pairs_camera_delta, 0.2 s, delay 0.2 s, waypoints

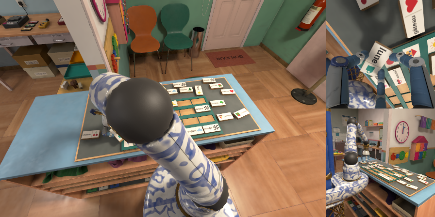R -213 104 673, -1 62 79, 71 -55 44, 48, tips 0 -37 147, 25 15 145, -25 16 145. Base. Camera 663, 0 -62 -79

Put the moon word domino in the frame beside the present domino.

position x=+99 y=-54 z=+38 rotation rx=+0.0 ry=-9.5 rz=-13.0 grip=-14 thumb thumb_x=+0 thumb_y=+14 thumb_z=-4 index index_x=-2 index_y=-8 index_z=-2 middle middle_x=+3 middle_y=-10 middle_z=-3 | base forward=+0 left=+0 turn_left=+0.0
